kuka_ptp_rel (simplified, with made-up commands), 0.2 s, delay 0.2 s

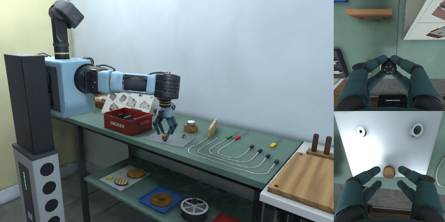R joints 88 67 -101 116 -97 79 -52, 420 -270 53, 0 0 -100, 20 -98 0, 36, tips 18 -26 131, 19 26 131, -19 25 131, -19 -26 131. L joints 110 77 -113 87 -85 87 -78, 464 476 134, 0 0 -100, 5 -100 0, 6, tips 19 10 130, 19 -12 131, -19 -14 130, -19 12 130. Torso joints 708. Base. Camera -507 -1123 502, 71 65 -26, 67 -74 1

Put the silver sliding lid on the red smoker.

R: PTP_REL {A1 -1.30, A2 -0.49, A3 -0.58, A4 -0.66, A5 -1.15, A6 -1.44, A7 0.13}
R: GRIP(23.0)
R: SET_thumb({thumb_x 0.0, thumb_y 2.3, thumb_z 0.0})
R: SET_index({index_x 0.0, index_y -2.0, index_z 0.0})
R: SET_middle({middle_x 0.0, middle_y -1.5, middle_z 0.0})
R: SET_ring({ring_x 0.0, ring_y 1.5, ring_z 0.0})
L: GRIP(0.0)
